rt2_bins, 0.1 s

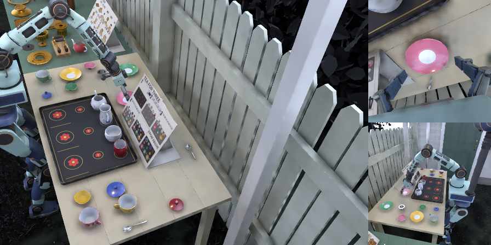R 638 -58 48, 34 -4 -94, 13 99 0, 138. Base. Camera 126 -1606 1443, 36 61 -70, 90 -44 9

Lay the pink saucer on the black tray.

0 128 127 123 128 128 128 0 128 128 128
